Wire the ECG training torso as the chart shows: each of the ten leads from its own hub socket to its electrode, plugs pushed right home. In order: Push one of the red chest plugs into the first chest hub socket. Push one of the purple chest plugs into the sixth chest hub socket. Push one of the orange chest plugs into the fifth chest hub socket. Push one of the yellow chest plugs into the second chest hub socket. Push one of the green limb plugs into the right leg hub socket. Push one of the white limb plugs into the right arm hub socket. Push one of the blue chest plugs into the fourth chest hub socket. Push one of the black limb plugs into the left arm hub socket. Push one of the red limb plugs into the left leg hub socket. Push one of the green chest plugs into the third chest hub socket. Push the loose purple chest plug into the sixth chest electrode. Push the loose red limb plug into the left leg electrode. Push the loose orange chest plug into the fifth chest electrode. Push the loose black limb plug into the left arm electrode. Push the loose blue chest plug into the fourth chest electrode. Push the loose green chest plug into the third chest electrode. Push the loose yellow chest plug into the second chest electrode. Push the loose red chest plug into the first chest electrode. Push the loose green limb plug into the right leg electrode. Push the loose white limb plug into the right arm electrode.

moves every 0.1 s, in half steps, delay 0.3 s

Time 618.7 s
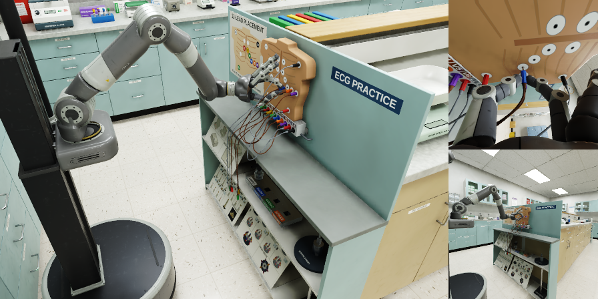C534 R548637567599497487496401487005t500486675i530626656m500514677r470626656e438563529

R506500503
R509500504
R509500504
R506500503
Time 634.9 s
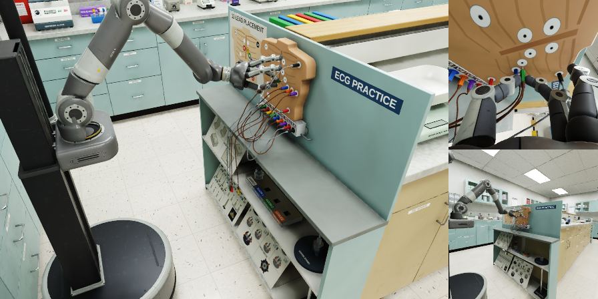C534 R543630570599513490509406467005t500484675i530595676m500512677r470595676e422549534

Ri500515492m500460475r500515492
Ri500517491r500517491
Ri500516490r500516490
Ri500516489r500516489
Ri500515488r500515488
Ri500511490
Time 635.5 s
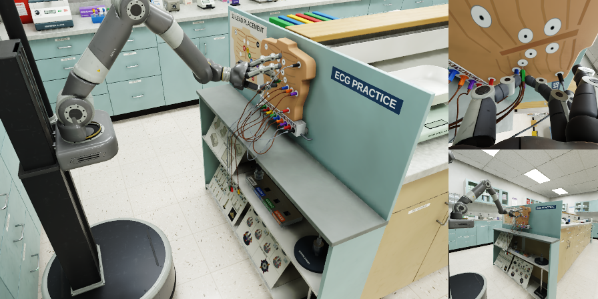C534 R543630570599513490509406467005t500484675i530610668m500513677r470611668e422549534

Rr500506495
Ri500506495
hold
hold
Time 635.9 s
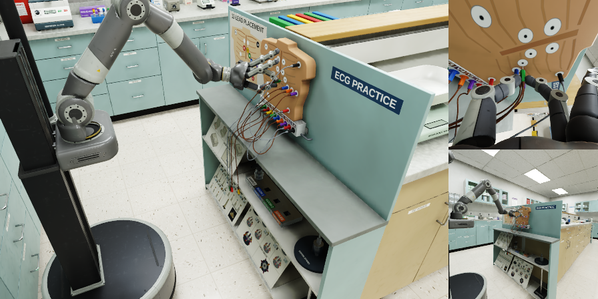C534 R543630570599513490509406467005t500484675i530622660m500513677r470625657e422549534

R503500501499500498500
R505500502500500496500
R506502503503500494500
R506502503503502494500
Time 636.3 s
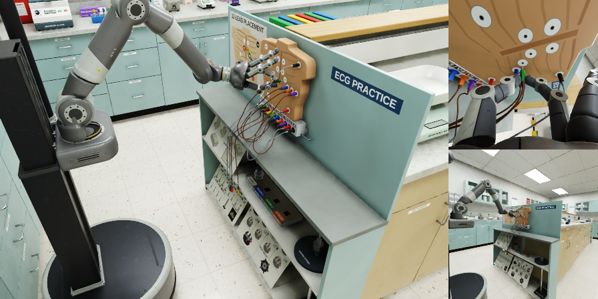C534 R543630570599513490509406467005t500484675i530625656m500513677r470627655e422549535

R508500503
R509500504501500497500
R511500503
R511500503
